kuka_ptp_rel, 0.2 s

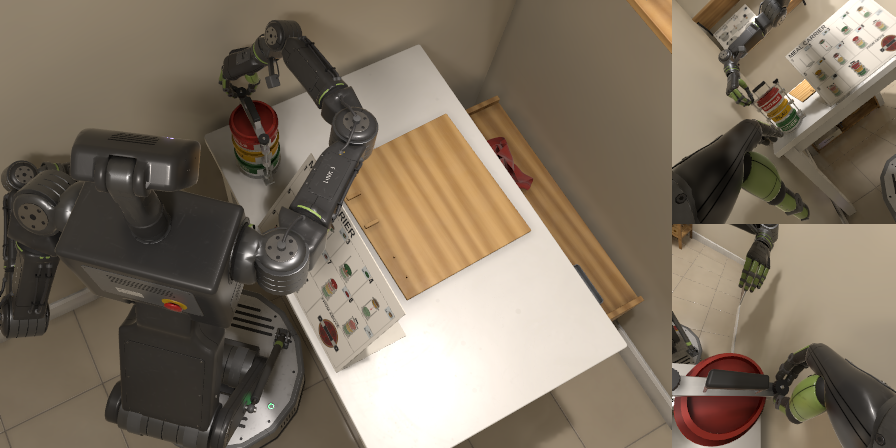R joints 82 14 -87 62 115 -67 -62, 521 26 223, -1 0 -100, -23 97 0, 17, tips 13 31 123, 23 63 124, 5 63 124, -10 42 56, -22 42 51. L joints -34 12 38 132 86 -85 -66, 234 252 143, 21 -31 -93, -55 75 -37, 96, tips 15 12 123, 21 -106 124, 4 -106 125, -13 -107 122, -28 -104 102. Torso joints 472. Base. Camera -356 -372 1650, 39 6 -92, 24 -97 4

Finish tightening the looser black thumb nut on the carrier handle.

R: PTP_REL {A1 0.93, A2 2.50, A3 -2.24, A4 4.96, A5 -1.78, A6 6.07, A7 8.89}
R: GRIP(2.2)
L: PTP_REL {A1 0.11, A2 0.09, A3 -0.03, A4 -0.08, A5 0.00, A6 -0.02, A7 0.09}
